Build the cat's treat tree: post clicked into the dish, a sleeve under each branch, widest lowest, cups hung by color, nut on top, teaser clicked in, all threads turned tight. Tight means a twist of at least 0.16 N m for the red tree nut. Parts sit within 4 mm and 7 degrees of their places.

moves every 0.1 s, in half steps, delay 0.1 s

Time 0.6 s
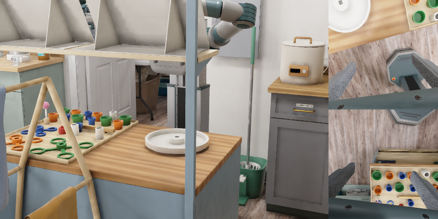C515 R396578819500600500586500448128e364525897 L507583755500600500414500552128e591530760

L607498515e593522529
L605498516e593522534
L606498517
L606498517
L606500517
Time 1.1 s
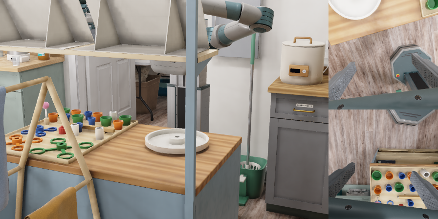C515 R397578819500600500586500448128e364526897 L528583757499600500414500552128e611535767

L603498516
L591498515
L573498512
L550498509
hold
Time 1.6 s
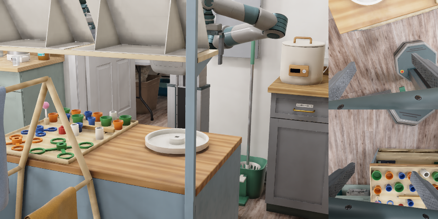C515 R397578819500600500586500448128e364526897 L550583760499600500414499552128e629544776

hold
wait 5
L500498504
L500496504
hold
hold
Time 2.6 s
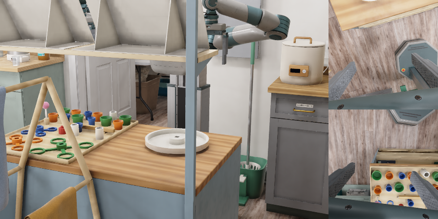C515 R397578819500600500586500448128e364526896 L552583760500600500414500552128e630544776

hold
hold
B503505501
B507514503
B512524504
B517532506
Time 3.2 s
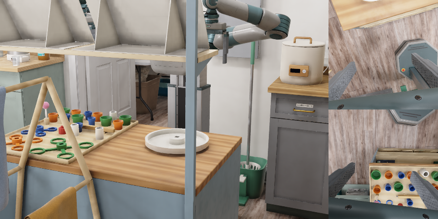C515 R398578816501600500586499449128e367526890 L554582758500600500414501551128e634544772

B522540508
B525547510
B527552510
B529556511
B530559512
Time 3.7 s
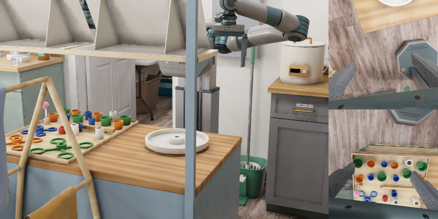C515 R416578787500600500587500452128e383526859 L573583735500600500412500548128e654544751

B531560512
B531559511
B530557511
B528554511
B525549510
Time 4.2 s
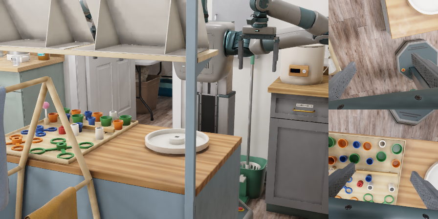C515 R441578752500600500590500455128e404526824 L600583706500600500410500544128e679544727

B522542508
B518535507
B514527506
B510518504
B505509502
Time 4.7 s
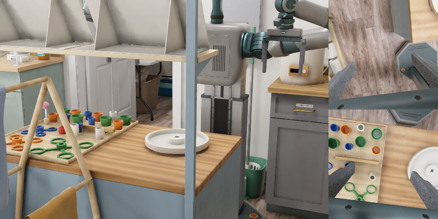C515 R457578731500600500591500458128e416526804 L618583690500600500409500542128e694544714

hold
hold
hold
hold
hold
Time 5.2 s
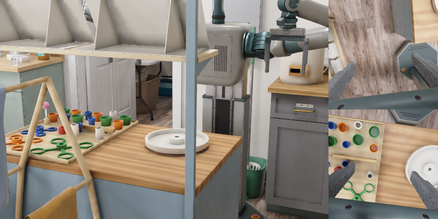C515 R458578731500600500591500458128e417526803 L618582690500600500409500542128e694544714

hold
hold
hold
hold
hold
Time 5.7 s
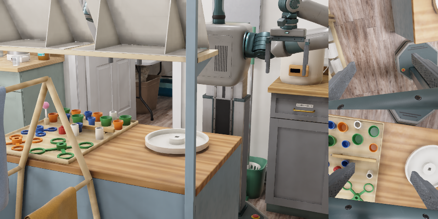C515 R458578730500600500591500458128e417526803 L619582689500600500409500542128e694544714

hold
R506498515
R512498532
R522498556
R528498571
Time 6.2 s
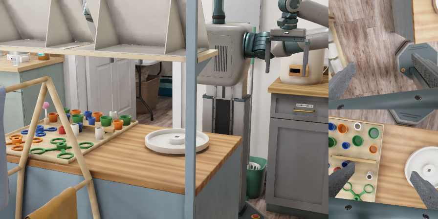C515 R459578732500600500591500458128e417526804 L619583689500600500409500542128e694544714

R528498569
R522498556
R514500533
R507500517
hold
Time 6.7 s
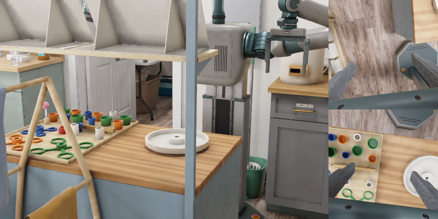C515 R464578743500600500591500458128e415526811 L619582689500600500409500542128e694544714

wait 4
R500498504
hold
R501496506
hold
hold
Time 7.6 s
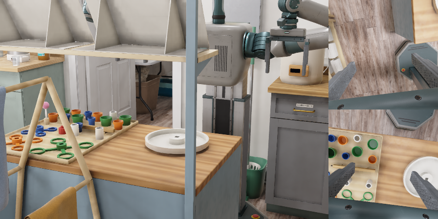C515 R464578744500600500591500458128e414526811 L618583689500600500409500542128e694544714

hold
hold
R498500501
R499502498497500499500
R500504491496502500500
R503508481490504498500
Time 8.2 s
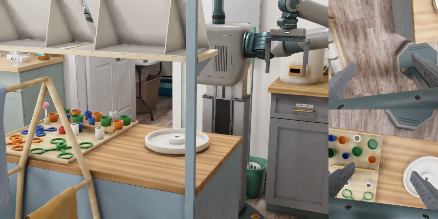C515 R464578744500600500591500458128e414526811 L619583689500600500409500542128e694544714

R502512471486506497500
R504514459481508497500
R504516448478510494500
R504518439473512494500
R505518430468512492500
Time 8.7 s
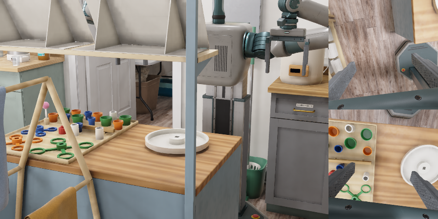C515 R465582734502599486588491453128e413529811 L619582689500600500409500542128e694544714

R507516421463514490500
R508512414458514488500
R510506406454514485500
R512500403452512484500e484554498
R516492401448510481500
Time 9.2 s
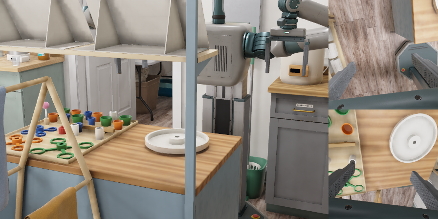C515 R466584716508591459581470450128e411536811 L618582689500600500409500542128e694544714

R521482402445508478500
R524472405443506475500
R527460412441504473500
R532450423440500472500
R539440435437496471500
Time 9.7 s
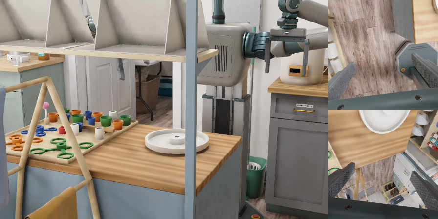C515 R471579696519566427572440465128e408548812 L618582689500600500409500542128e694544714

R545432452438490468500
R553424471438484468500e487568521
R560420493439478470500e489562524
R565420515442472471500e489564529
R573418538442466473500e490566526
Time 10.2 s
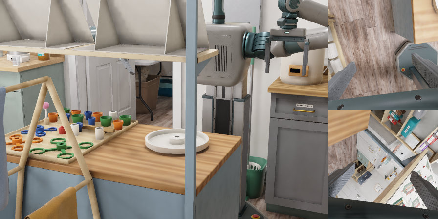C515 R482564689538524411558419503128e405561816 L618582689500600500409500542128e694544714

R571410552441462480500e494562527 Le497500497
R563402564436460488500e498554520
R556400574436458499500
R551412587436458508500
R548430595439458516500e501552513
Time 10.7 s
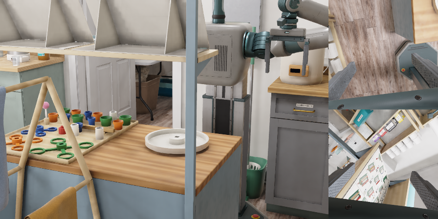C515 R494547700560487421546424547128e404569820 L618582689500600500409500542128e694544714

R543454599443460520500e501552513
R539480601449460529500e501546513
R535508600454462535500e503542512
R528534595459466542500e505542511
R520558587465468546500e502536514
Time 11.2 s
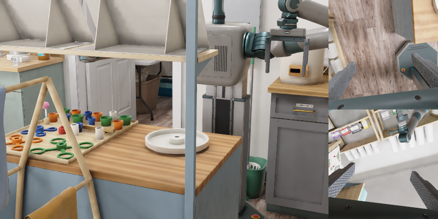C515 R503542721584477451537460584128e405580825 L618582689500600500409500542128e694544714

R509580577471472550500e504534514
R498596566479476553500e504532514
R486608554484480555500e504530514
R475616543491484554500e504530514
R465620535495488554500e504526514
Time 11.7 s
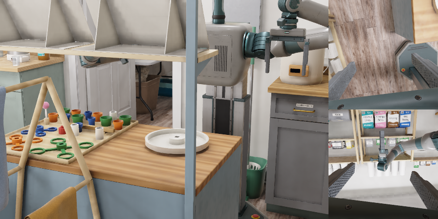C515 R503559734595501467532485593128e405585828 L618582689500600500409500542128e694544714

R453620527500492555500e503522512
R443616520502496554500e503520512
R437612516505500552500e504520509
R432604514508502549500e504518509
R429596513509504546500e503514507
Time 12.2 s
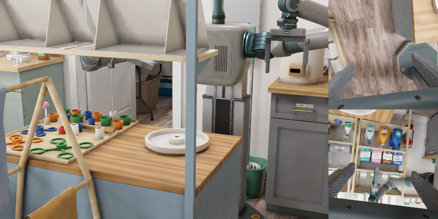C515 R493583738589536471532497595128e406590832 L618582689500600500409500542128e694544714

R429586511509506542500e503514507
R430578511510506537500e503514507
R434566509510508533500e503514507
R440556508510508528500e503510503
R448546510509508525500e503508501
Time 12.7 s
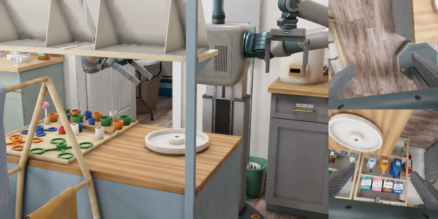C515 R477601740573561471537500593128e406593835 L618582689500600500409500542128e694544714

R456536508507506521500e502506499
R465526509507504517500e501504497
R476518506505504511500e501504497
R486510504503502507500
hold
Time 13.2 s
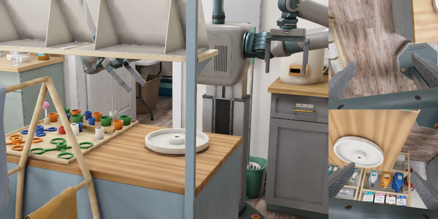C515 R470607741566570472540500592128e407594836 L618582689500600500409500542128e694544714

hold
hold
R486508497500500500491
R466520493500500500470
R439538485
R415554480500500500478
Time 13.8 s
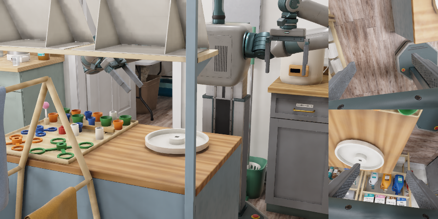C515 R466609740565571472540500592098e407595836 L618582689500600500409500542128e694544714

R398566477
R390572473498500501478
R388574472
R388574472499502503480
R388572472
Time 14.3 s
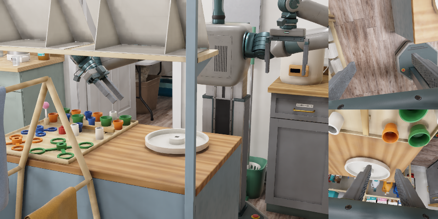C515 R447622736566570472540500592054e408598836 L618582689500600500409500542128e694544714

R393568474501502502492
R412556479
R436542484
R464524492499500503500
hold
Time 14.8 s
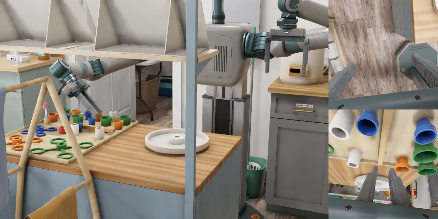C515 R427635730566570472540499592025e409602830 L618582689500600500409500542128e694544714

hold
hold
hold
R500498500
R500504500
R503514501
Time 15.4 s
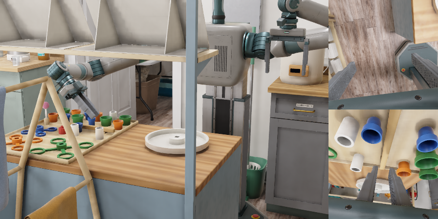C515 R425636730565571471540500592025e409602828 L618582689500600500409500542128e694544714

R503528501501502502500
R503540501
R501546502
R501546502
R502540504
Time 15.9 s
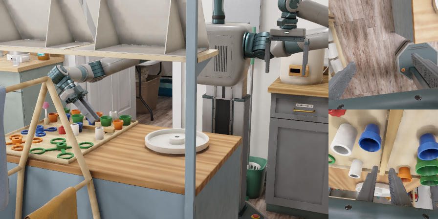C515 R425642730564571471541500591025e410604829 L618582689500600500409500542128e694544714

R503532501
R501520502
R501512502
hold
hold
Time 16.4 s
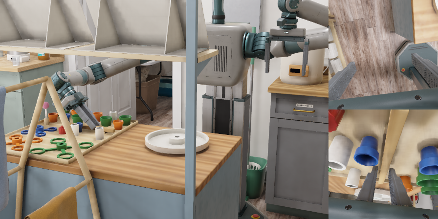C515 R425649730564571471541500591025e411606829 L618582689500600500409500542128e694544714

R501498502500500500475
hold
hold
hold
hold
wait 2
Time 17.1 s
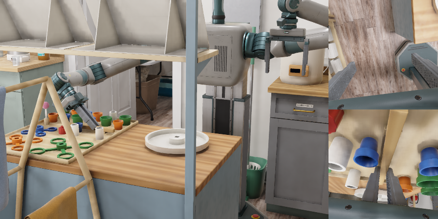C515 R425649730564571471541500591015e411607829 L618582689500600500409500542128e694544714

hold
R503496501
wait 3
R501480502
R505460502498498501500
R522434506495492509500
R546418511493486518500
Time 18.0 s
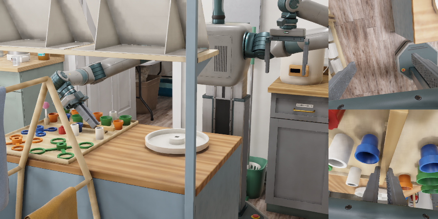C515 R425646730564571471540501591015e410605830 L618582689500600500409500542128e694544714

R566412513490480526500
R578416514488476532500
R584426512486472534500
R583436505486472534500
R580446498485472535500
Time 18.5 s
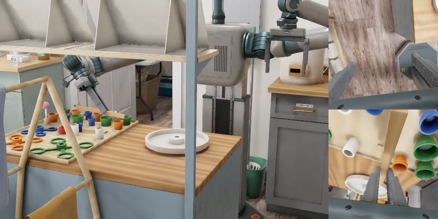C515 R439629732552582474524515596015e408597830 L618582689500600500409500542128e694544714

R579454492485472535500
R576462484485470537500
R574470479485470537500
R571480472485472537500
R568488466485472537500
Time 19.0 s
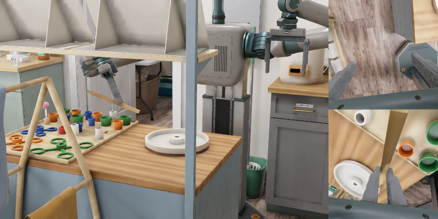C515 R453622729536590475501527596015e408595821 L618582689500600500409500542128e694544714

R568492462485472537500
R568494460485472537500
R568494460485472537500
R567494458485472537500e530486408
R567494458485472537500e529470411
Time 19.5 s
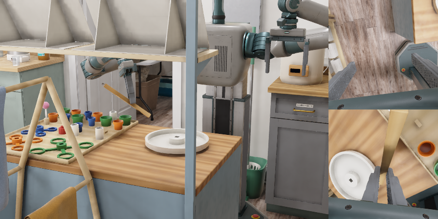C515 R469620720515594470471533590015e414594799 L618583689500600500409500542128e694544714

R565494459485472537500e533468411
R567494458485472535500e531456417
R567494458483472536500e538458416
R567492458484472538500e541452414
R567492458485472537500e544444416
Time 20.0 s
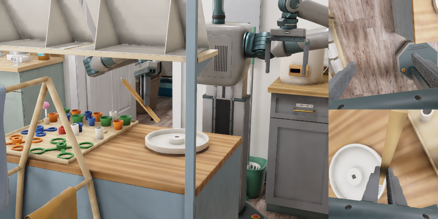C515 R483620710497592461445531578015e421586781 L619583689500600500409500542128e694544714

R567490458485472537500e554446413
R567492458485472537500e557440416
R567492458485470537500e558442423
R567490458485470537500e567446423
R569490457485470535500e571452428
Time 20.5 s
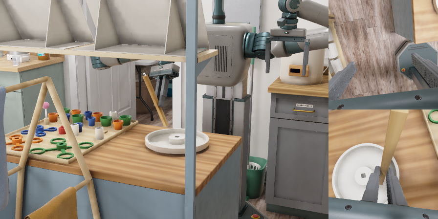C515 R497618701481585450424519562015e433573763 L619583689500600500409500542128e694544714

R569490457485472535500e574442429
R565492459485474535500e572442436
R560496463486476532500
R545504474489480524500
R530512483494486516500
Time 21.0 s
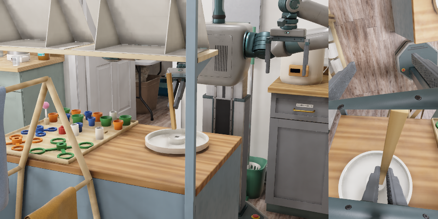C515 R511617692472573438411504545015e447564750 L619583689500600500409500542128e694544714

R515516494
R504516500
R501512502
R501510502
hold
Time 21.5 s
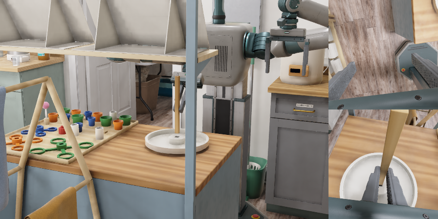C515 R513620690471571435409500540015e449565749 L618582689500600500409500542128e694544714

hold
hold
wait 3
R498498505
R496498506
hold
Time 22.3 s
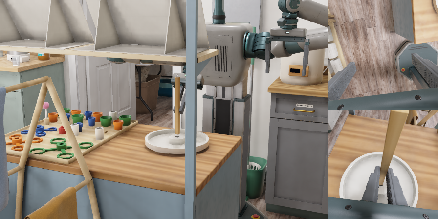C515 R513621690471571435409500540015e450566749 L619583689500600500409500542128e694544714

hold
R499498503
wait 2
R499504503498500501500
R499512503498498501500
R499518503
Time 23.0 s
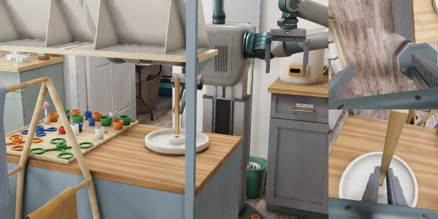C515 R513622690471570435409500540015e449566749 L619583689500600500409500542128e694544714

R499518503
R497516503
R499512503
R499508503
hold
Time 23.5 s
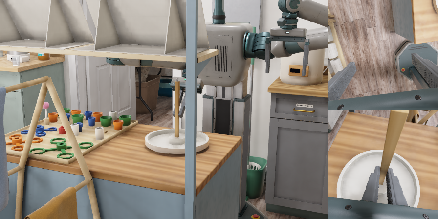C515 R513626690472570435408500540015e449569749 L619583689500600500409500542128e694544714

hold
hold
R499506503
R499516503
R499522503
R499524503
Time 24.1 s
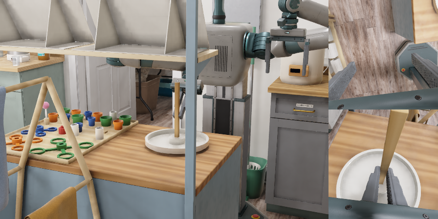C515 R513628690472570435408500540015e449571749 L619583689500600500409500542128e694544714

R499522503
R499518503
R499518503
R499522503
R498524501
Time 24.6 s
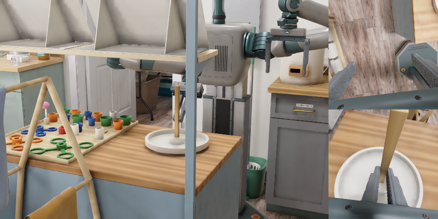C515 R513630690471569434408500540015e449573749 L619582689500600500409500542128e694544714

Re498504501
hold
hold
hold
R499512503
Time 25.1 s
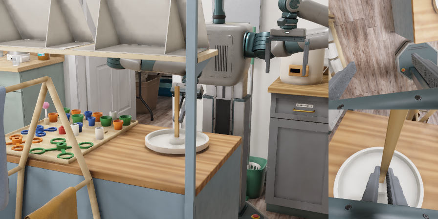C515 R513631690471568433408500540015e450573749 L619583689500600500409500542128e694544713

R499504503
R501498502
R501494502
R501492502
hold
hold
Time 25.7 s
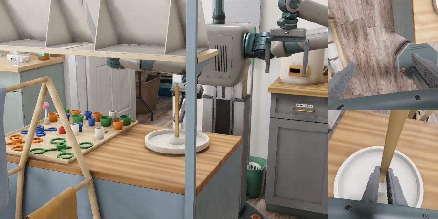C515 R513631690471570435408500540015e449573749 L618583689500600500409500542128e694544714

R501492502500500500510
hold
hold
hold
R498496505
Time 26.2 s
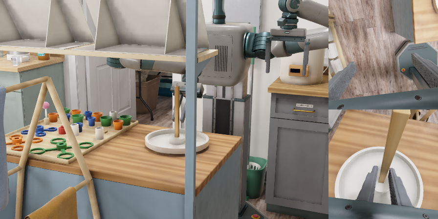C515 R513630690471570435408500540025e450572749 L619583689500600500409500542128e694544714

R503484516
R509470531e502462495
R507452551e505422496
R496442565500498500500e494396507
R458446575500498500500e461408535
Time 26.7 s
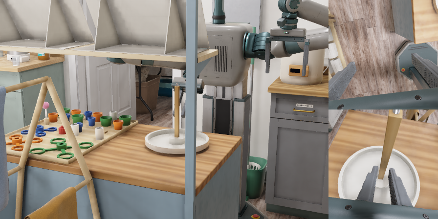C515 R514624696472570434408500539025e450562748 L619582689500600500409500542128e694544714

R421462574500496500503e420440567
R386482563e385472598
R368498548502496499500e373492620
R360510530502494499500e376506637
R360520515500494500505e384514644
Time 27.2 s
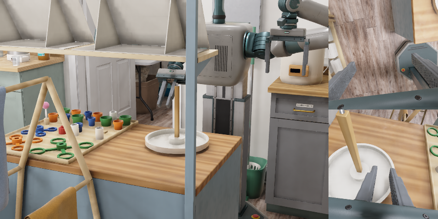C515 R496620708474570434407500537028e434554762 L618582689500600500409500542128e694544714

R361528501500494500500e396520648
R361534495500494500503e412522645
R361538491500494500500
R360538489500494500503
R359540487e454524616
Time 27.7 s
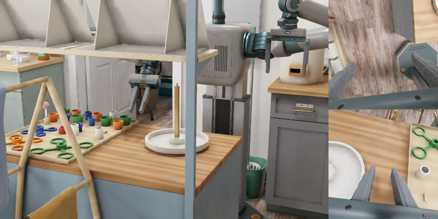C515 R467626707477570433405500533039e413558792 L619582689500600500409500542128e694544714

R361538486500494500503e464516607
R364536487e472514595
R371536489498494501500e481516578
R393528490
R421520493
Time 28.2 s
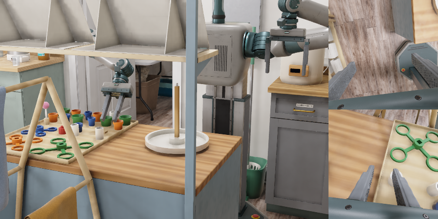C515 R437635704480571432404500529042e405563817 L618583689500600500409500542128e694544714

R453510497
R478504501500500500500
hold
hold
hold
hold
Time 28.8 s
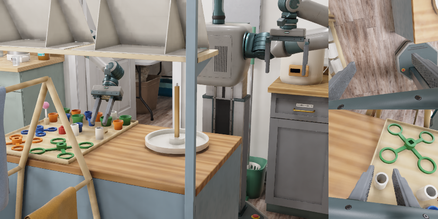C515 R431637703480570432404500528042e404563820 L618582689500600500409500542128e694544714

hold
hold
R502498499
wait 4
R502512504500498500500
R502526506
R502540506
